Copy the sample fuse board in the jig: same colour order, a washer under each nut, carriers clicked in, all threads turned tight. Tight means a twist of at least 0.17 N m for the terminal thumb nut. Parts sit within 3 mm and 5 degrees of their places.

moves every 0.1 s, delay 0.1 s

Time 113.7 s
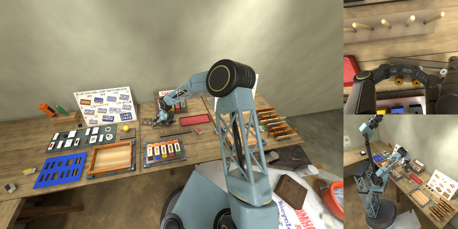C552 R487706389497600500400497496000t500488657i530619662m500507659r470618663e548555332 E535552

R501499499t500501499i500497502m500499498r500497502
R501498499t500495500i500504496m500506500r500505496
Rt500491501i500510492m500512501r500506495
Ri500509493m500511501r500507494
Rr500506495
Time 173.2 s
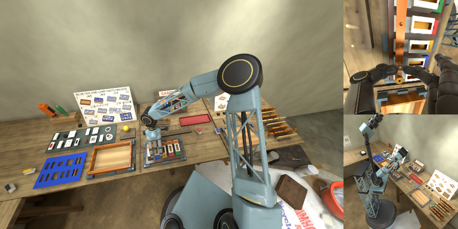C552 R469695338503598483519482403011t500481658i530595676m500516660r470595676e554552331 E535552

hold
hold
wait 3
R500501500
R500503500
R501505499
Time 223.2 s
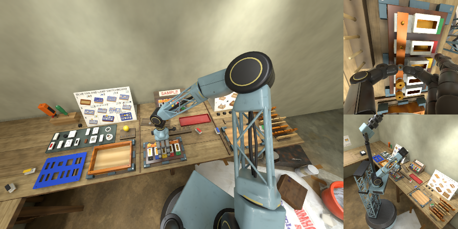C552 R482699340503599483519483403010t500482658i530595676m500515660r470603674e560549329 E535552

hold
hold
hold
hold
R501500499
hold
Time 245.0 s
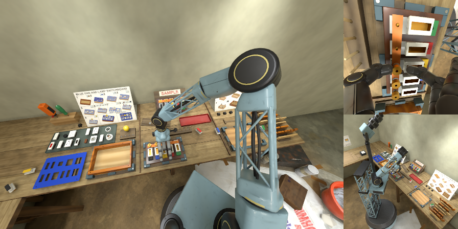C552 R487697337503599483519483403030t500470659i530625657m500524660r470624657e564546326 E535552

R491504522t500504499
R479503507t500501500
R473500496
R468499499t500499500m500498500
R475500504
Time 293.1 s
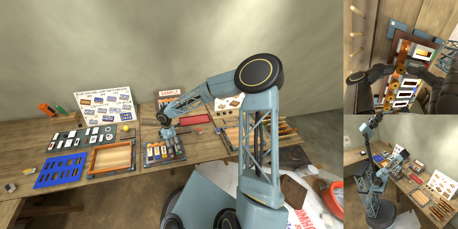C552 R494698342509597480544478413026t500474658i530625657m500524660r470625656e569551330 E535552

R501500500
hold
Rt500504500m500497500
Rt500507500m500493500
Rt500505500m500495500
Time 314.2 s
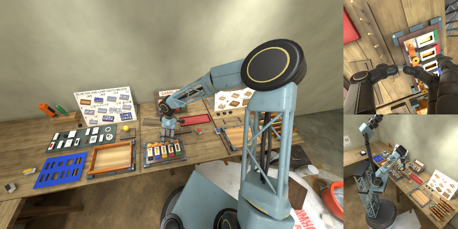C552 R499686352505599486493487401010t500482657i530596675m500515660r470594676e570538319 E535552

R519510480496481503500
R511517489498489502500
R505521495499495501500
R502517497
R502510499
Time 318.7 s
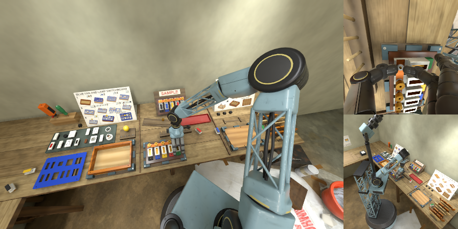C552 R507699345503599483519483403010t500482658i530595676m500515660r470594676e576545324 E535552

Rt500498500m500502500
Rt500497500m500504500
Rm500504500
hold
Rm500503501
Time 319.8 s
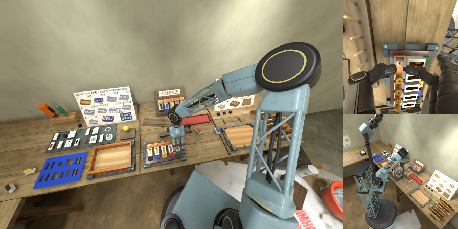C552 R507693345502599487519487403019t500478658i530603673m500520660r470603672e576539319 E535552

R501495499502500501500i500513490r500511491
Ri500510492r500505496
Ri500507494r500506495
hold
R501500500r500505496
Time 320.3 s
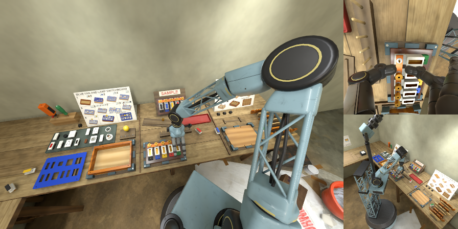C552 R507691345501600491520491402019t500478658i530623658m500520660r470619662e576536316 E535552

Rr500505496
Rr500505496
R500497500t500498500m500502500
R500492501500501500500
R496488508501506499500
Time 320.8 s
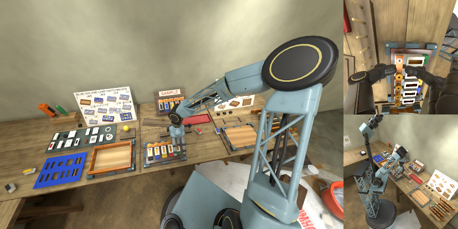C552 R507690345501600491519491402019t500478658i530624657m500520660r470624658e576535316 E535552

R490489519501514499500
R482493533501522499500
R476498545502530498500
R471500552503535498500
R469501554503536498500
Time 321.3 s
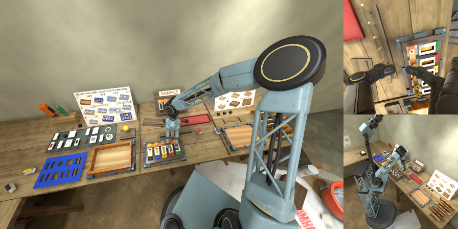C552 R499686358500600493488493401022t500476658i530624657m500522660r470625657e569536318 E535552

R470500555503537498500
R470500555503537499500
R471501552504535500500
R475502546504531500500
R480506537503525500500
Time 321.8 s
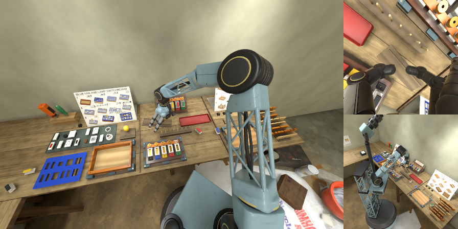C552 R481686390499600497424497435022t500476658i530624657m500522660r470625657e548549328 E535552

R486514526502518500500
R492521515502511500500
R497523506
R500518501
R502511500501500500500
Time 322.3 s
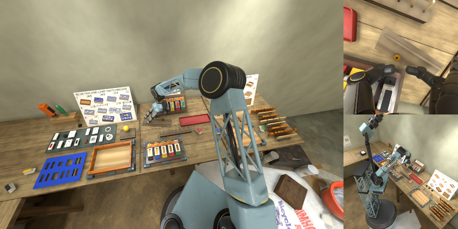C552 R475695400499600499411498455022t500476658i530624657m500522660r470625657e541558333 E535552

R501505499
R501503499
hold
hold
hold
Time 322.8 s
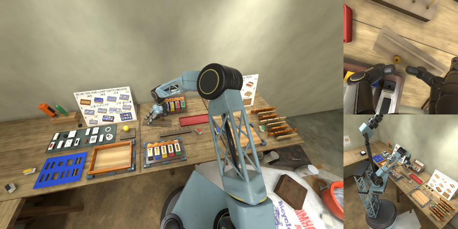C552 R475697400499600499410499455022t500476658i530624657m500522660r470625657e541559333 E535552

hold
R506504498
R511509498500500501500
R510514498
R506515499
R501513499
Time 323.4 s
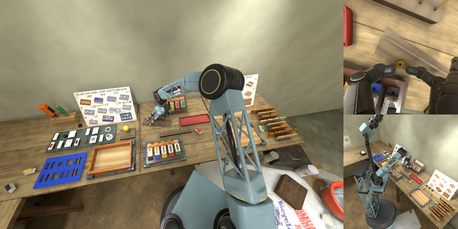C552 R478702400498600499410498455022t500476658i530624657m500522660r470625657e542560335 E535552

R500508499
R501504499
R501501499
hold
Rt500503500m500498500
Rt500506500m500495500
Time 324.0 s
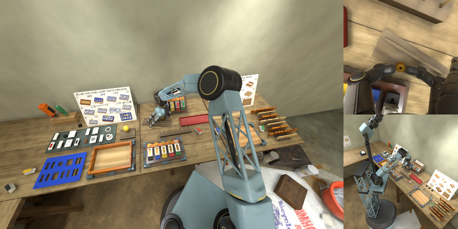C552 R478705400498600499410498455022t500476658i530624657m500522660r470625657e542562335 E535552

hold
Rt500505500m500495500
Rt500500499m500498499
Rt500502498i500497503m500494497r500497503
Rt500504496i500493506m500491494r500493506
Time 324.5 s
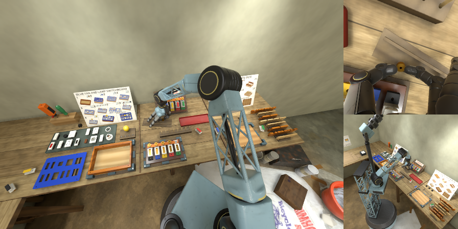C552 R478705400498600499410498455016t500479659i530624658m500519661r470624657e542562335 E535552

Rm500490495r500493506
Rt500506496i500492506m500490495r500492506
Ri500492506r500492506
Ri500492506r500492506
Ri500492505r500492505
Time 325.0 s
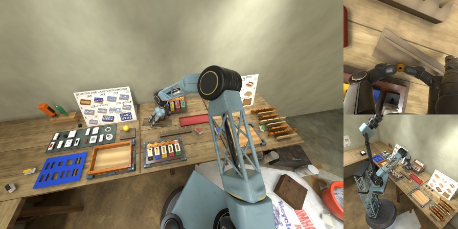C552 R478705400498600499411498455016t500479658i530613666m500518660r470613666e542562335 E535552

Ri500492505r500492505
R501498500i500493504r500493504
R501491500i500493504r500493504
R501481499500499500500
R502466496500498500500i500495502r500495502
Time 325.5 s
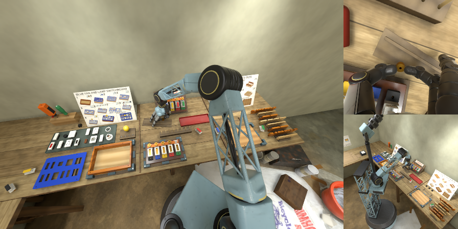C552 R478701400498600499411498455016t500479658i530601674m500518660r470601674e543559334 E535552

R504455492500495500500
R509457484500490500500i500496501r500496501
R513466475500484500500i500496502r500496502
R519479463499476500500
R524488454499469500500
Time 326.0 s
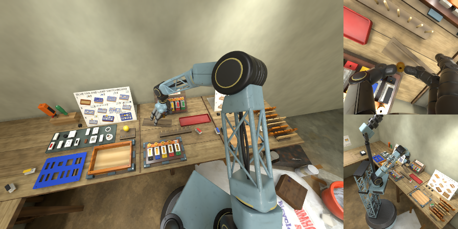C552 R482683391498600500421499439016t500479658i530596676m500518660r470596676e549547326 E535552

R528495448499465500500
R528498444499463500500
R528500443499462500500
R529500444499463500500
R527500449498466500500
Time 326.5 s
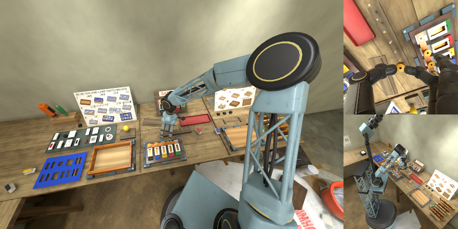C552 R499681360500600499483499401016t500479658i530594677m500518660r470594677e568531313 E535552

R522503456498471500500
R516511468499478500500
R511518479499486500500
R506522489499493500500
R502522495499497500500
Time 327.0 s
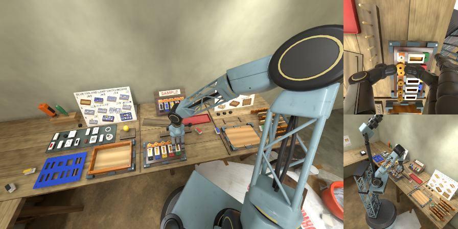C552 R506688345500600498519498402016t500479658i530594677m500518660r470594677e573530311 E535552

R501515498
R501507500
R501503500
hold
hold
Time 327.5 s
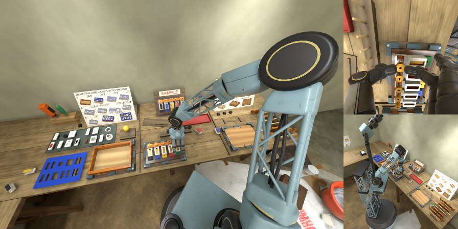C552 R506692345501600498520498402016t500479658i530594677m500518660r470594677e572533314 E535552

hold
hold
R501501499
R502503499501500499500
R502505499501500498500
R501505499
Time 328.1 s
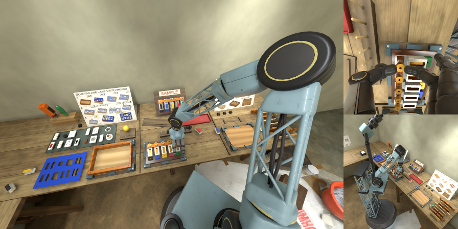C552 R507693345502600498520498402016t500479658i530594677m500518660r470594677e571533314 E535552

R501505500
R501505499
R501499499t500506497
hold
Rt500507497
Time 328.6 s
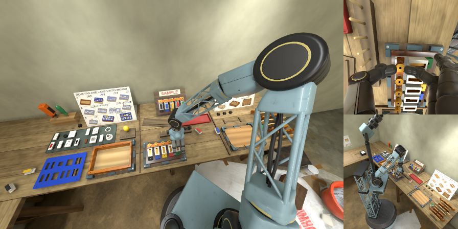C552 R507695345502600499519498402015t500479658i530594677m500518660r470594677e570534315 E535552

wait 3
R500500498
R501501498
hold
hold
R502501499
R501501500
hold
R500501500
hold
R499501499
hold
R500501498
hold
R501501497
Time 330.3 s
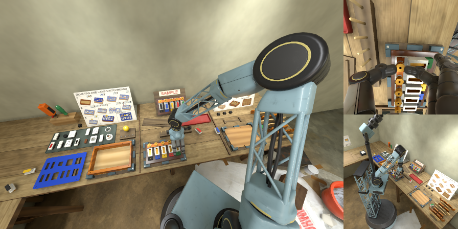C552 R507695345502600499519498402015t500479658i530594677m500518660r470594677e569534315 E535552

hold
hold
hold
R501501498
R500501499
hold
hold
R501500499
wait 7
Rt500505497m500493497
Rt500501499m500498499
Rt500499500m500501500
hold
Rt500499500m500502500
Rt500498500m500502500
Rt500496500m500504500
Ri500515492m500505500r500515492
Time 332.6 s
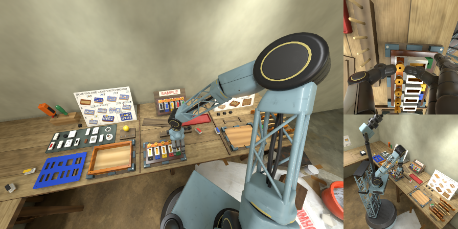C552 R507695345502600499520498402019t500477658i530594677m500519660r470594677e570534315 E535552

Ri500520488r500517491
Ri500521487m500502500r500517490
R502501500499500500500i500516489r500515489
R509505501494501500500i500511492r500513490
R515509503489501501500i500506495r500510492
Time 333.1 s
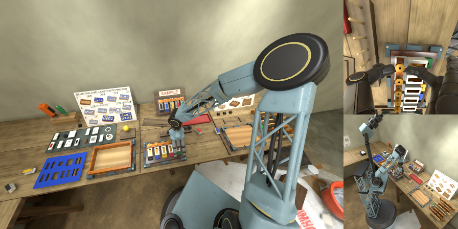C552 R507695345503600497520497402026t500474658i530620661m500523660r470617664e570534315 E535552

R514509510489500501500i500503497
R507507513492500500500
R491503504496500499500i500503497r500501499
R478501496i500505496
R471500496
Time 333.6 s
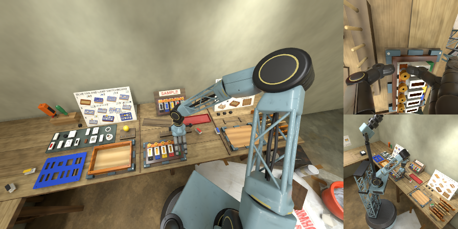C552 R508698347503598483519482403029t500474658i530622659m500526661r470624658e577545324 E535552

R471499499i500503497
R485498487m500495498
R502496474m500497499
R517496482m500499500
R526499499
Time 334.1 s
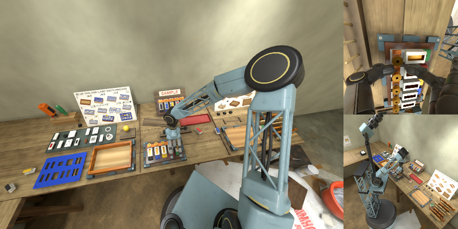C552 R503697341503599484519483403026t500473658i530625657m500523660r470624657e573542323 E535552

R532501503
R534502499t500504499
R520503509t500507498
R500504523t500507498
R484504517t500502499
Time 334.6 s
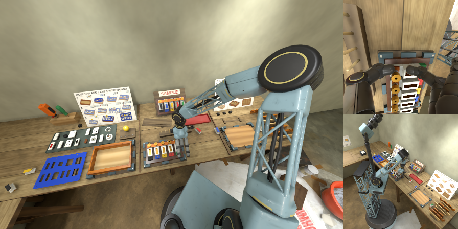C552 R513698346503599483519483403026t500474658i530625656m500523660r470624657e580542322 E535552

R476501501
R471499496t500499500
R470499498
R484498487
R503496474
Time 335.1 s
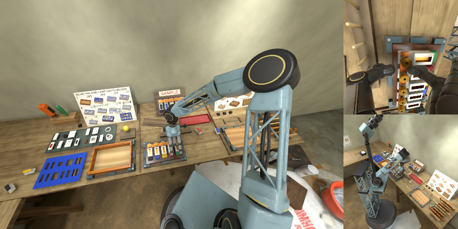C552 R500698346503598483519483403026t500475658i530625657m500524661r470624657e573546325 E535552

R518496483
R526499499
R532501503
R535502499
R520503509t500506499
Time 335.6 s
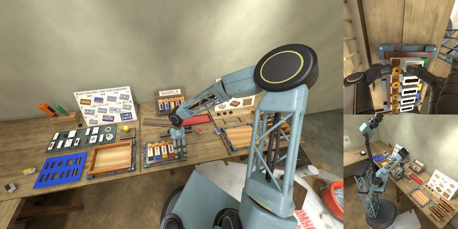C552 R512697342503599483519483403030t500470659i530625656m500523660r470624657e579541321 E535552

R500504523t500506498
R483504517t500502500
R476501501
R471499496
R470499498
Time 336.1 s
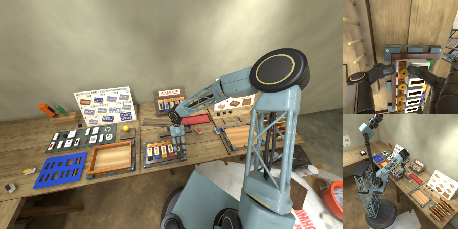C552 R504698347503598483519483403029t500475658i530625656m500527662r470624657e574546326 E535552

R485498487
R503496474
R518496483
R526499499
R532501503
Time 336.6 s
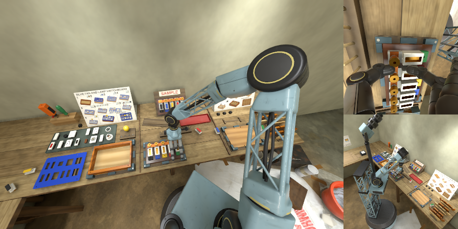C552 R505697342503599484520484403028t500472659i530625656m500523660r470624657e575542322 E535552

R535502499t500503499
R520503509t500506498
R500504523t500506497
R484504517t500502499
R476501500
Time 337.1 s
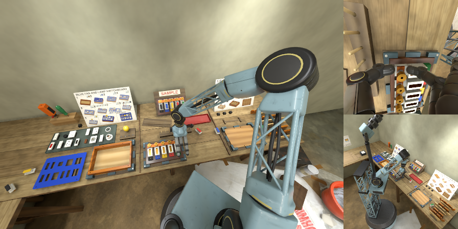C552 R510698347503598483519482403025t500475657i530625656m500524660r470624657e579545323 E535552

R471499496
R469499502t500499500
R481501505
hold
hold
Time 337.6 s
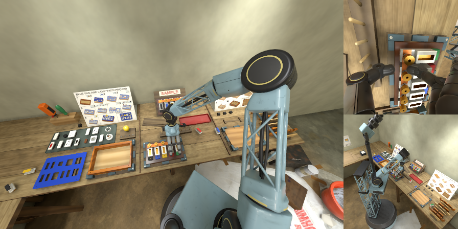C552 R499698348503598483519483403026t500474658i530625656m500524660r470624657e572547326 E535552

hold
hold
hold
R500500500
hold
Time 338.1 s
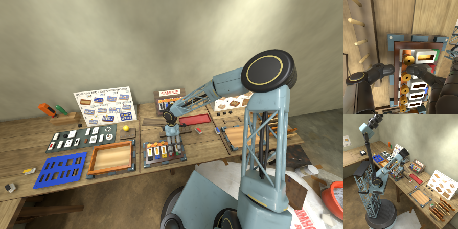C552 R499698348503599483519483403026t500474658i530625656m500523660r470624657e572547327 E535552

hold
hold
R504498483
R508496471
R517496480
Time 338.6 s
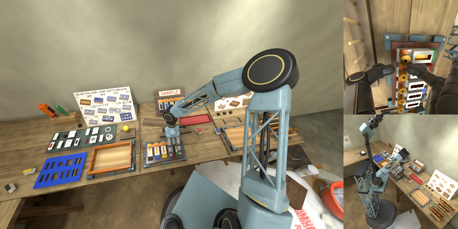C552 R501698342503599483519483403026t500474658i530625656m500523660r470624657e572544324 E535552

R525499498
R531501503
R534501499t500503500
R522502508t500506499
R502504523t500507499
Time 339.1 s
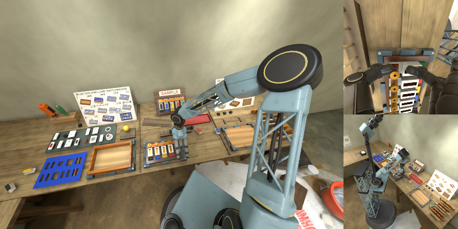C552 R513697342503599483519483403029t500471659i530625656m500523660r470624657e579542321 E535552

R485505518t500503499
R476502502t500500499
R472499496t500499500
R469498499
R482498489m500495498
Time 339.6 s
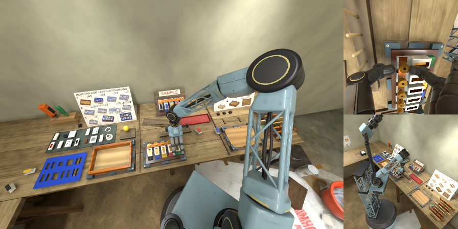C552 R501698347503599483519483403028t500475658i530625656m500526661r470624657e573546326 E535552

R501496474m500496498
R517496481m500499500
R525499498
R531501503m500501500
R534501499
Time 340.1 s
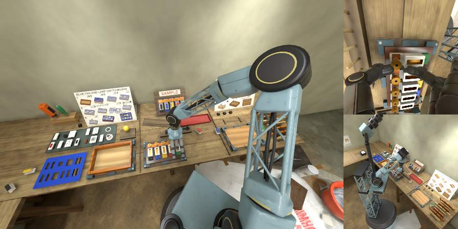C552 R508697342503599484519483403030t500469659i530625656m500523660r470624657e577542321 E535552

R522502508t500506499
R502504523t500506498
R485505518t500503499
R476502501t500500499
R471499495t500499500
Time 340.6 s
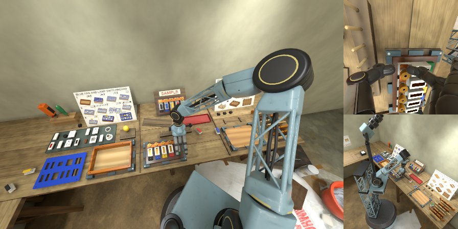C552 R508699347503598482519482403028t500475658i530625656m500527661r470624657e577546324 E535552

R469499499t500499500m500497499
R483498489m500495499
R502496474
R517496481m500499500
R525499498
